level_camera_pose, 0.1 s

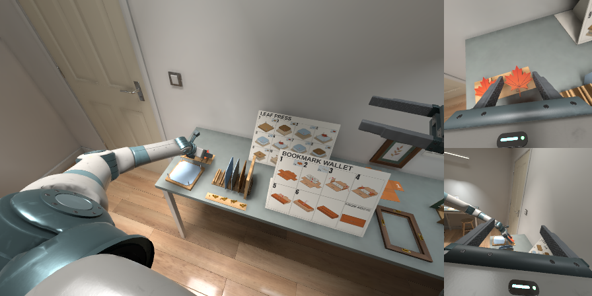R 375 259 392, -78 10 62, 62 0 78, 128. L -106 776 751, 31 77 56, 88 0 -48, 82. Base. Camera 833, 0 70 72, 100 0 0
R594565348422510562562500578128 L474694438531577556588500452082 B500500500

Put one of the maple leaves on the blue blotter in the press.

R594565348422510562562499578128 L467686429529577557589500455082
